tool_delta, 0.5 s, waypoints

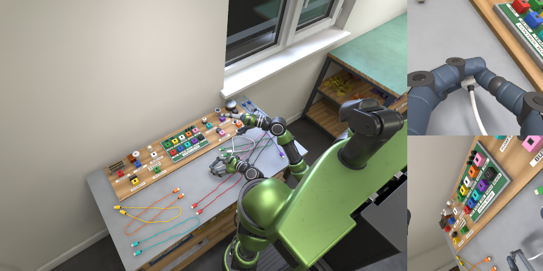R 121 971 814, -70 62 36, 63 77 -10, 126, tips 0 -75 145, 12 74 146, -12 74 146. L 26 1128 653, -85 51 15, 2 -24 97, 0, tips 0 7 144, 12 1 143, -12 -17 148. Base. Camera 1995, -1 79 61, 100 2 0

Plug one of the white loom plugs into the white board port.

R500500500t500500500i500500500m500499500 L531529508438474467500t500488495i500504498m500525489 B500500500
